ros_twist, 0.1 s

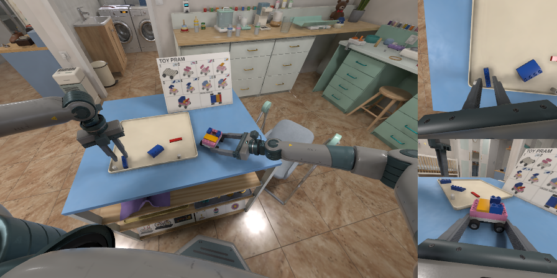R 594 68 821, 25 91 -34, 96 -26 0, 95. L 403 456 860, 0 0 -100, 63 -78 0, 30. Base. Head 12 49. Camera 131 17 1378, 64 13 -75, 20 -98 0

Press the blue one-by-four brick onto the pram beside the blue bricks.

right_twist: {linear: {x: 0.000, y: 0.000, z: 0.000}, angular: {x: 0.00, y: 0.00, z: 0.00}}
right_gripper: {position: 0.085}
left_twist: {linear: {x: -0.001, y: 0.004, z: -0.074}, angular: {x: 0.00, y: 0.00, z: 0.00}}
left_gripper: {position: 0.030}
cmd_vel: {linear: {x: 0.000, y: 0.000}, angular: {z: 0.00}}
head: {pan: 0.00, tilt: 0.00}
